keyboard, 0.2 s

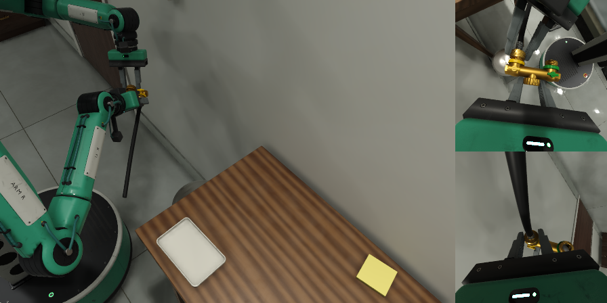R -279 764 805, 31 63 71, -91 41 3, 30. L -315 761 872, 0 90 -44, -100 0 0, 33. Camera 891, 0 78 62, 100 0 0

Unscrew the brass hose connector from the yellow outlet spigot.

R> s1 k1 l20 x13 L> x16
